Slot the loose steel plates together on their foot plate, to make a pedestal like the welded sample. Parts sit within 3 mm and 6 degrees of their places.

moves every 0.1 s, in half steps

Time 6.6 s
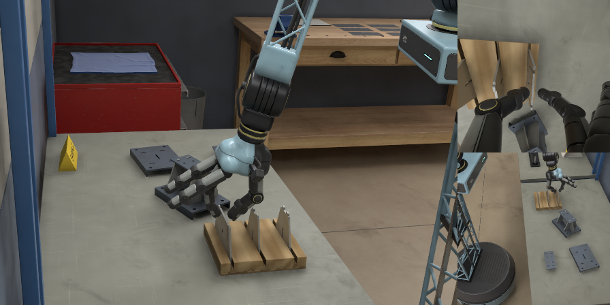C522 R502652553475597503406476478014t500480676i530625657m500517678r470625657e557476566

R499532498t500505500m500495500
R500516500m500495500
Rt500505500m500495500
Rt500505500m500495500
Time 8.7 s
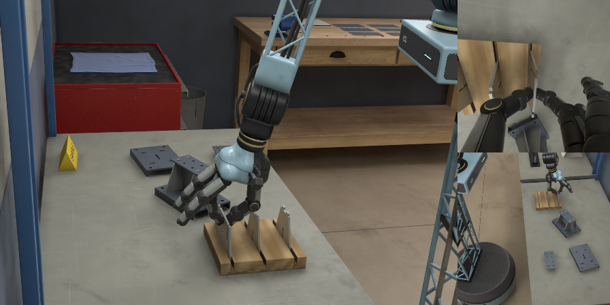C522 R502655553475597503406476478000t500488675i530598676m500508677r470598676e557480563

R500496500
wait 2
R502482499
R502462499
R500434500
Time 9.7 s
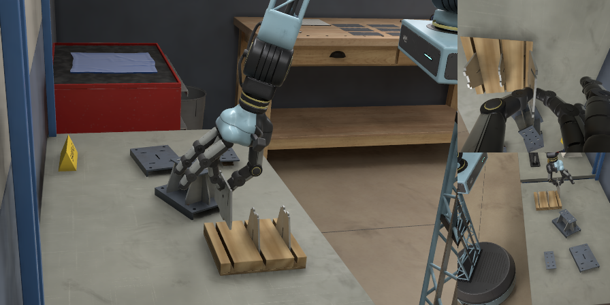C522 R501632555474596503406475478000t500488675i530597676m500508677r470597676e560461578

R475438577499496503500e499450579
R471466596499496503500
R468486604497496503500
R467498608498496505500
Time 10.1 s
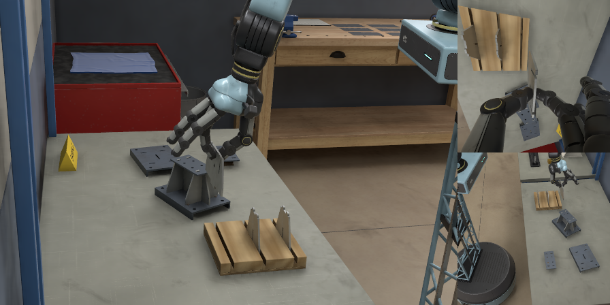C522 R496623571472596501407473475000t500488675i530597676m500508677r470597676e559453592

R465498609
R467496606500498504500
R465498609498496505500
R467500608498496505500
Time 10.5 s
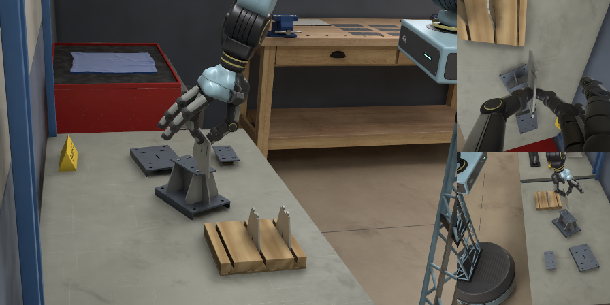C522 R487624597468595499409469473000t500488675i530597676m500508677r470597676e555453602

R467500606498496505500
R467498606498498505500e478506555
R467498606498498505500
R467498606500496504500
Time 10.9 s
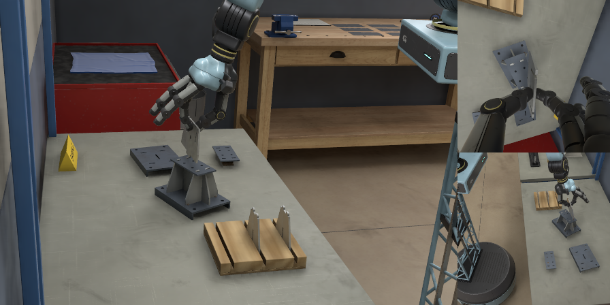C522 R480624619465594496411465471000t500488675i530597676m500508677r470597676e550454615

R467500608500496504500
R465498609498496505500e482512577
R465498607498496505500e485514576
R466498604498496507500e487516581
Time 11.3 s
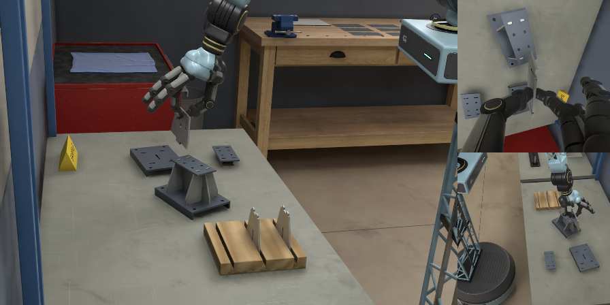C522 R472624642462592495413462468000t500488675i530597676m500508677r470597676e546456632

R467498606498496507500e490516583
R465498609498498505500e490520576
R465500607498498505500
R466512600498496505500
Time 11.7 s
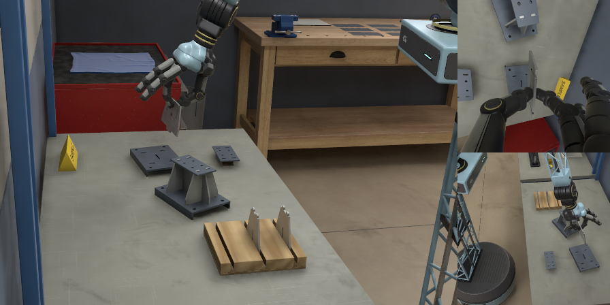C522 R465624665459591493415459467000t500488675i530597676m500508677r470597676e544460649

R471526594498496505500
R475550575498498505500
R483570553
R491582529
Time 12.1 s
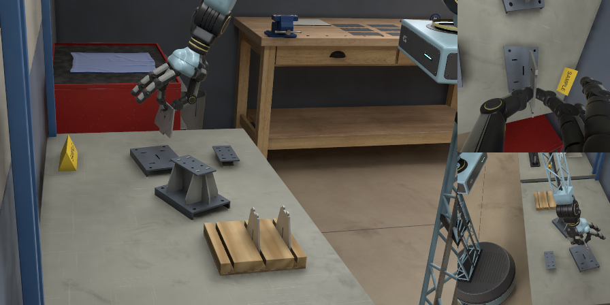C522 R459635681457590490417456466000t500488675i530597676m500508677r470597676e538472660

R495580510501500502500
R500564500
R501544497
R501520497501500502500
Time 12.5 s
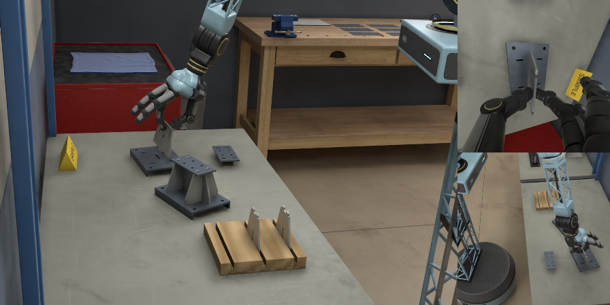C522 R459649683457590490417456466000t500488675i530597676m500508677r470597676e532484663

hold
hold
hold
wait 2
R502500499
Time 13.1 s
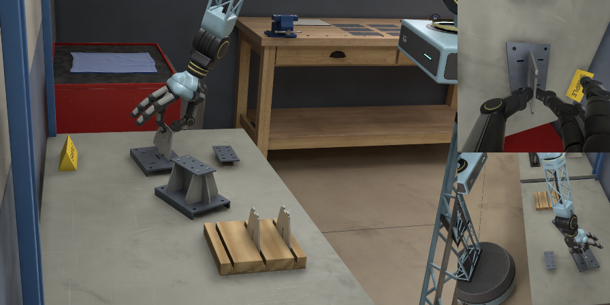C522 R459650683456589491417456465000t500488675i530597676m500508677r470597676e532485663

hold
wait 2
R500498500
hold
hold
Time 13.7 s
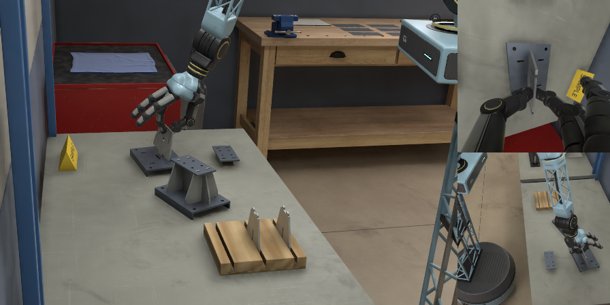C522 R459650682456589491417456465000t500488675i530597676m500508677r470597676e532485662

hold
R498492494501498502500
R494488489501498504500
R491484488500498504500
R492488490
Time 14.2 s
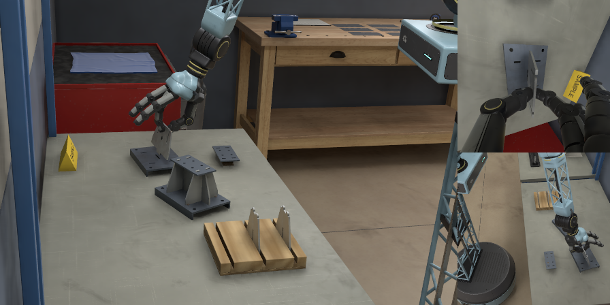C522 R457648681454589490419454464000t500488675i530597676m500508677r470597676e532484661

R496498495501498502500
R499510498
R501514497
R500510500
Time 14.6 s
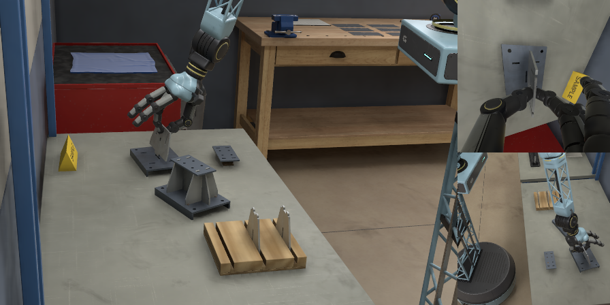C522 R457650680454588490419454463000t500488675i530597676m500508677r470597676e531485660

R501506502
R503504501
R504504500
hold
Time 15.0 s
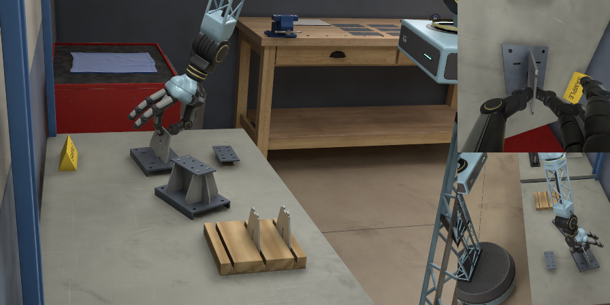C522 R457652680454588490419454463000t500488675i530597676m500508677r470597676e530487660

R504500500
R503500501500500496500
R497498499505500490500e499498492
R489494498508500486500e493500469
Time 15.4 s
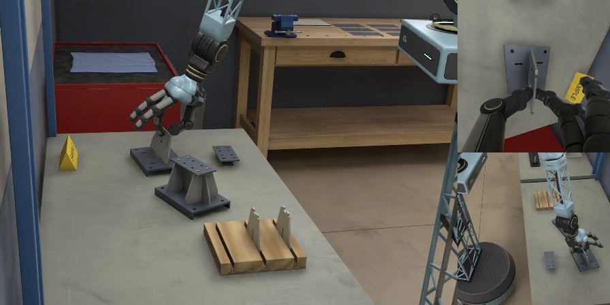C522 R457652680457590491418457463000t500488675i530597676m500508677r470597676e530487660

R485494493507500485500e487506443
R485496495509502484500e481516420
R485498495509502484500
R483496494509500484500
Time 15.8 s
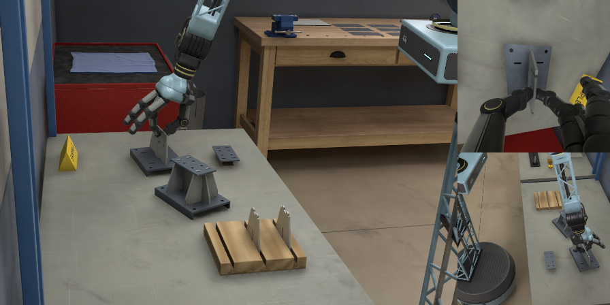C522 R454652679468595496413469461000t500488675i530597676m500508677r470597676e527490645

R483496494508500482500
R488498496506500487500
hold
hold
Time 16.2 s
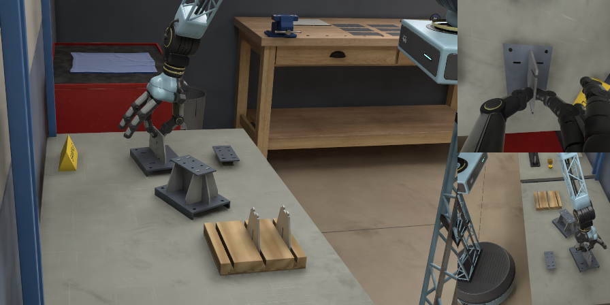C522 R452652678477597500411478460000t500488675i530597676m500508677r470597676e524496631

R501496502
R500498500t500524487m500464478
R500502500t500511495m500484492
R500504500t500499500m500499500
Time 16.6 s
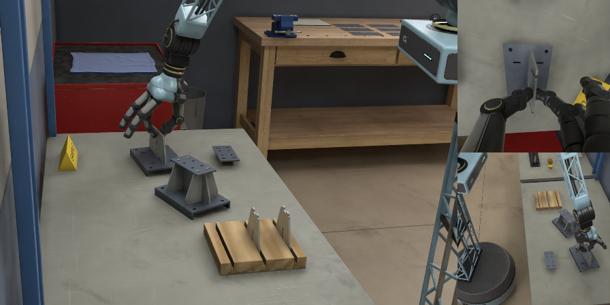C522 R452652678476597500411478460000t500488675i530597676m500508677r470597676e524496631

R500504500m500501500
R500504500t500499500
Rm500500499
Rt500498499m500501499
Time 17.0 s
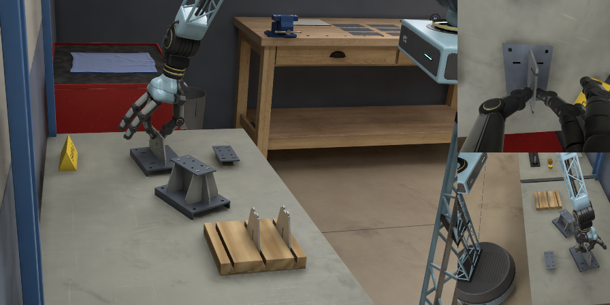C522 R452653678476597500411478460002t500486675i530597676m500511678r470597676e524497631

R500500500t500495500i500507497m500505500r500507497
Rt500493500i500516491m500507500r500516491
Rt500495501i500515491m500505500r500515491
Rt500498500i500510493r500510493
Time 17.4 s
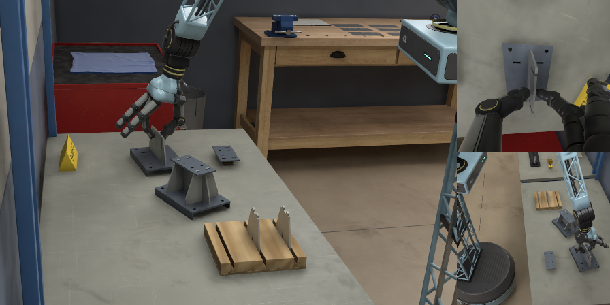C522 R452653678476597500411478460012t500481675i530608671m500516678r470608671e524497631

R500498500t500499500i500513490m500502500r500513490
R500486500t500495500i500512490m500506500r500512490
R502468499e509474495
R503442497e517456487
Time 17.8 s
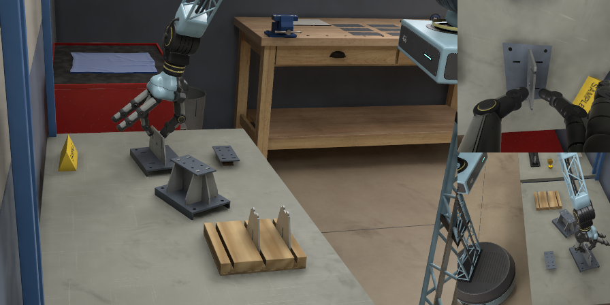C522 R452650678476597500411478460021t500477675i530621660m500521678r470621660e525494631

R505422492i500504496r500504496e524442478
R519428465497502497500e527442464
R537452433493504494500i500505496r500505496e528448454
R548478410493504492500e524460451
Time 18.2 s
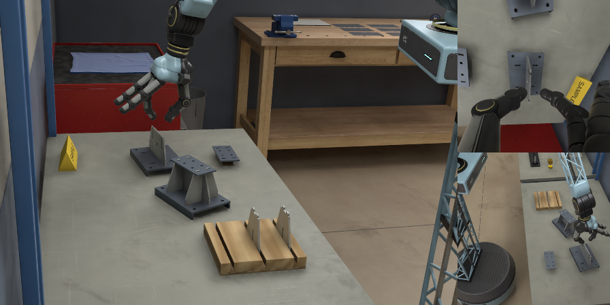C522 R457636671477597498410478461024t500475675i530622660m500523678r470622660e530482625

R552494404490502491500i500503497r500503497e521468452
R554500403490502491500e519474454
R556504403490504491500
R555502401490504491500
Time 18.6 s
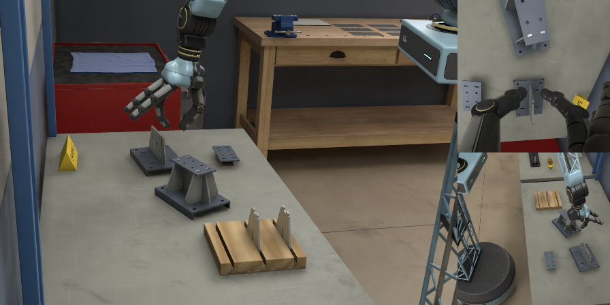C522 R467635653482598493409480464024t500475675i530625657m500523678r470625657e535475615

R556502403490502491500
R553502402488502492500e522478466
R553502402488502492500e521480469
R555502405490502491500e520482467
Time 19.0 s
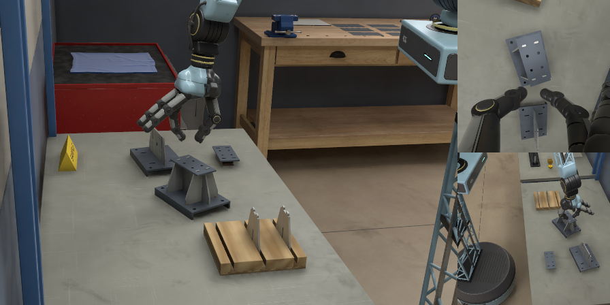C522 R480636629488598485407484468024t500475675i530625657m500523678r470625657e540471607

R556502403490502491500
R554500403490504491500
R554502403488504492500
R553502402488502492500
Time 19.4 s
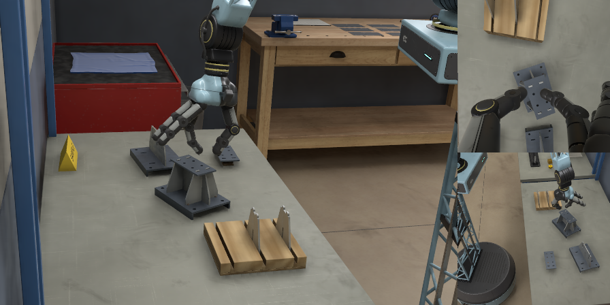C522 R492636608493597478405487471024t500475675i530625657m500523678r470625657e544467599

R554502403491502493500e519488476
R555500401491502493500e519488476
R555500405488504492500
R555502405488504492500
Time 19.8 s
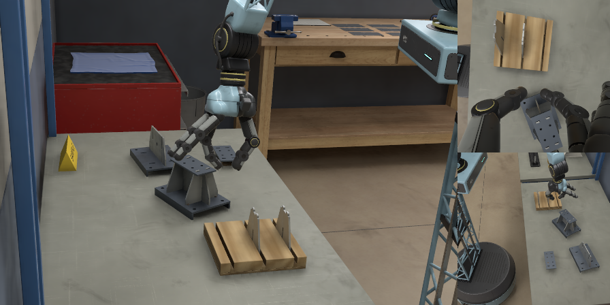C522 R504637587498596472404490474024t500475675i530625657m500523678r470625657e548465594

R552504404489502493500
R551504407491502493500
R548508416491502493500
R535518438492502495500
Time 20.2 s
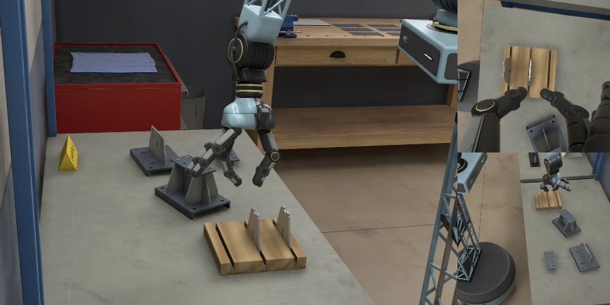C522 R515638567502594465403494476024t500475675i530625657m500523678r470625657e551465587

R518526468
R507522489
R501512497
R500504500
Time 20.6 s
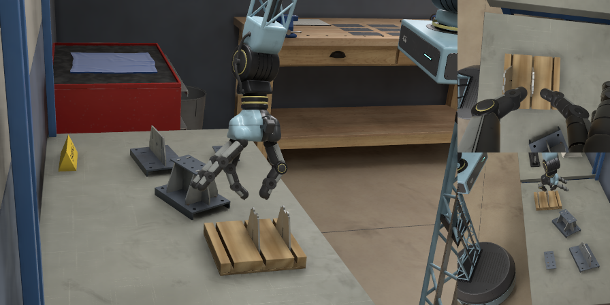C522 R517642563503593464403494477024t500475675i530625657m500523678r470625657e550468586

hold
hold
hold
R500510500t500502500m500498500
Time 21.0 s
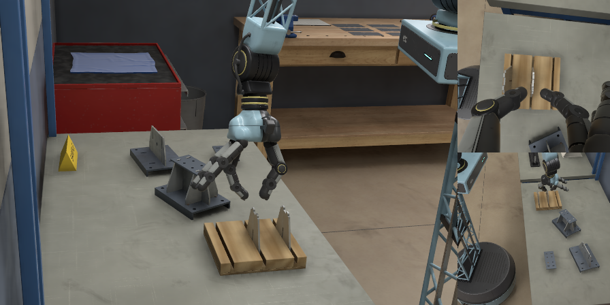C522 R517642563503593463403494477024t500475675i530625657m500523678r470625657e549468586

R501524502t500504500m500496500
R499546503
R499560503t500504500m500496500
R501566502t500504500m500496500
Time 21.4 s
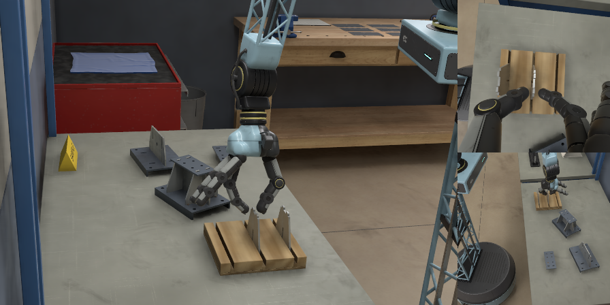C522 R517653563504593463403495477016t500479675i530625657m500518678r470625657e545476586

R502562499500500500500t500504500m500496500
R502548499t500504500m500496500
R500534500500500500500t500504500m500496500
R501516502t500504500m500496500
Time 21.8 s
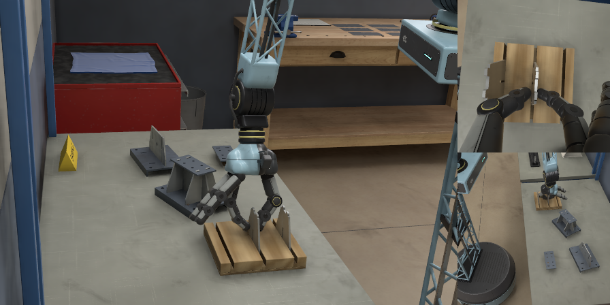C522 R517662563504593464403495477008t500483675i530625657m500514678r470625657e540485585

R501504502t500504500m500496500
Rt500504500m500496500
Rt500504500m500496500
Rt500499500m500499499
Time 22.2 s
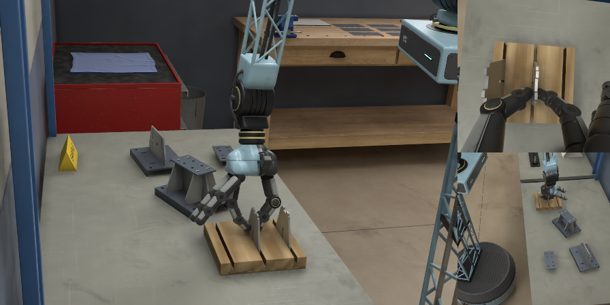C522 R517662563504593463403495477001t500487676i530625657m500511678r470625657e539486585

Rt500510496i500496503m500483492r500496503
Rt500520489i500493506m500467481r500493506
Rt500528483i500493506m500458472r500493506
Rt500527484i500492506m500460473r500492506
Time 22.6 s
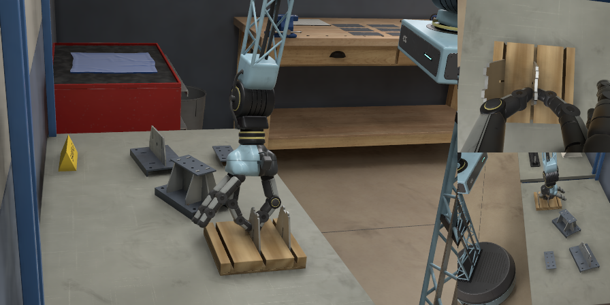C522 R517663563504593464403495477000t500488674i530618662m500509677r470618662e539486585

Rt500527485i500492506m500460473r500492506
Ri500492506r500492506
Ri500492505r500492505
Ri500492505r500492505
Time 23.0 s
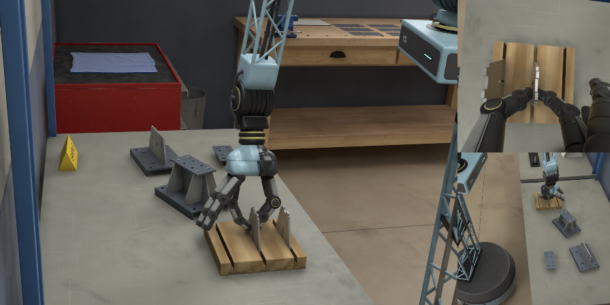C522 R517663563504593464403495477000t500489674i530608669m500509677r470608669e539486585

Ri500492505r500492505
Ri500492505r500492505
Ri500492504r500492504
hold
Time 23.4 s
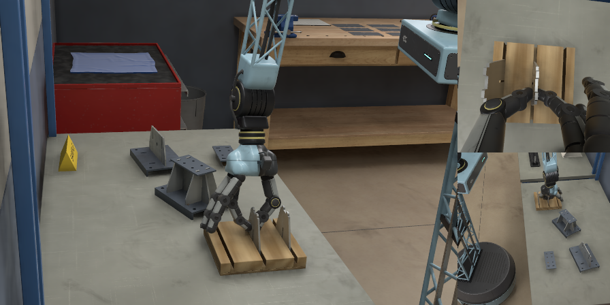C522 R517663563504593464403495477000t500489674i530599675m500509677r470599675e539486585

hold
Ri500497501r500497501
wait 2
R500482500
R500462500
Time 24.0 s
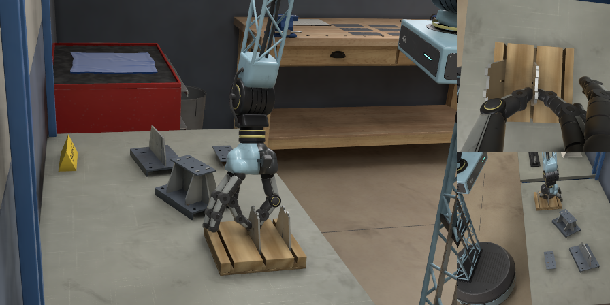C522 R517660563504593464403495477000t500489674i530595676m500509677r470595676e540485585

R500434500
R499412503
R493400511500504500500
R487402524500508500500
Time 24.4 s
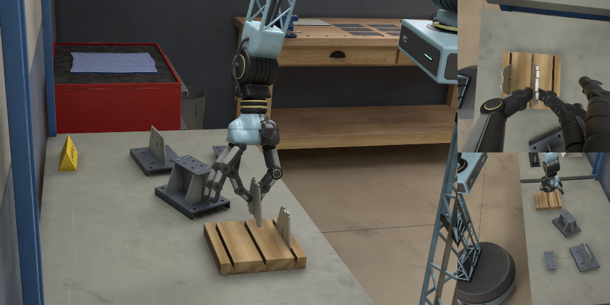C522 R516642564502593464402494479000t500489674i530595676m500509677r470595676e548470587

R476420549500518500500
R464440571500526500500
R456466589498532501500
R452486596498536501500
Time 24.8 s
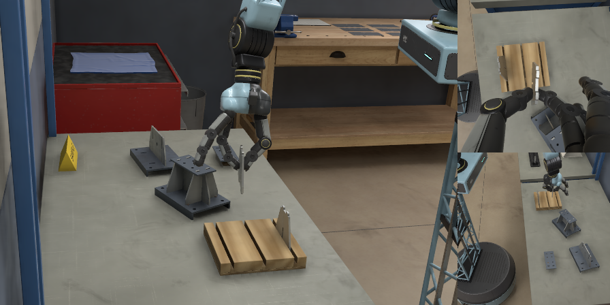C522 R510631577496593463400494495000t500489674i530595676m500509677r470595676e552459595

R452498601500538500500
R452500601500538500500
R452498601501536502500
R452498601499536503500
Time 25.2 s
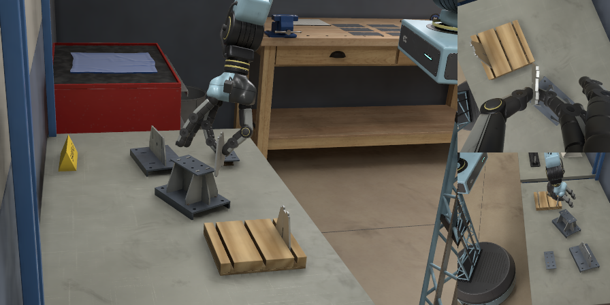C522 R497631601484593466404493526000t500489674i530595676m500509677r470595676e547460606

R449498600499538503500
R449500600501538502500
R451500597501538502500
R451500599501538502500
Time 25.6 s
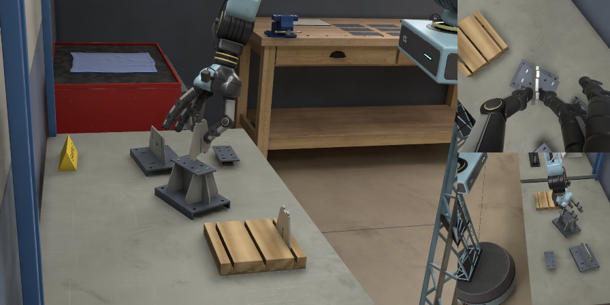C522 R486632623475593471415493552000t500489674i530595676m500509677r470595676e543462616

R452498601501538502500
R449498600501538502500
R451498597501538504500
R451498597501538504500
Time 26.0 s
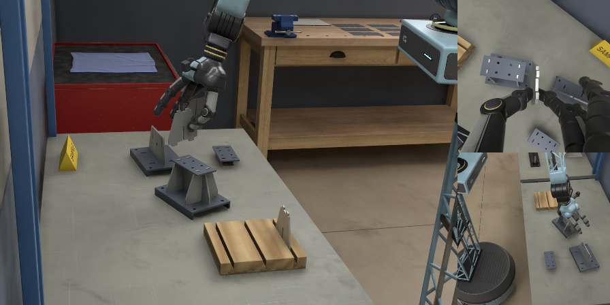C522 R475631644467592480433492573000t500489674i530595676m500509677r470595676e540465624

R451500599501536502500
R451502597499536503500e481524530
R453508592501534504500
R458514582501532504500
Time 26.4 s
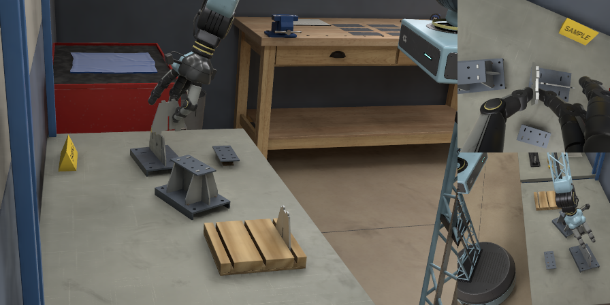C522 R465633664462592488454492588000t500489674i530595676m500509677r470595676e536471631

R471522555501522502500
R486524531501512502500
R495516508
hold
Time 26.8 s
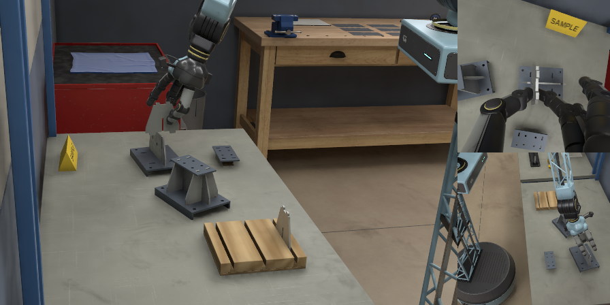C522 R462637670461592491461492592000t500489674i530595676m500509677r470595676e533476635

hold
hold
Ri500508496r500508496
Ri500518490r500518490
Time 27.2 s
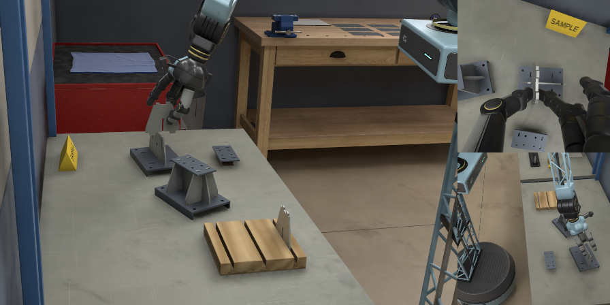C522 R462637670461592491461492592000t500489674i530599674m500509677r470599674e533476635

Ri500518490r500518490
Ri500517489r500517489
Ri500515488r500515488
Ri500513490r500513490
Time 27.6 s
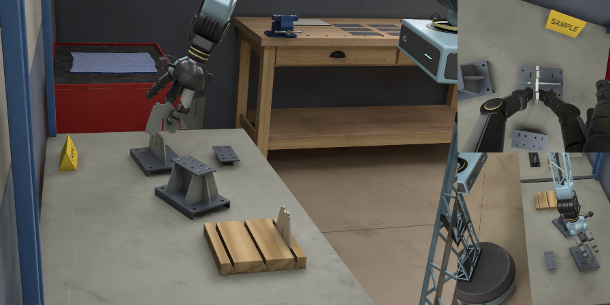C522 R462637670461592491461492592000t500489674i530620660m500509677r470620660e533476635

hold
hold
hold
R500508500500502500500
R500516500500504500500
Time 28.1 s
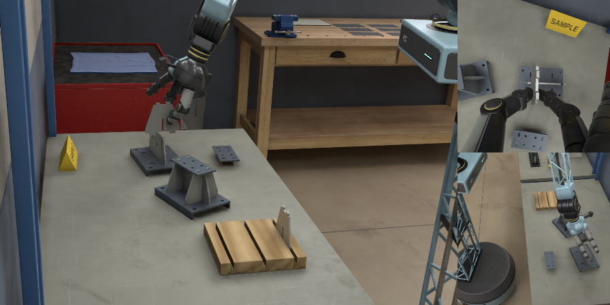C522 R462638670461592492461492592000t500489674i530626655m500509677r470626655e532476635

R500526500
R501530502
R503536501
R501540502
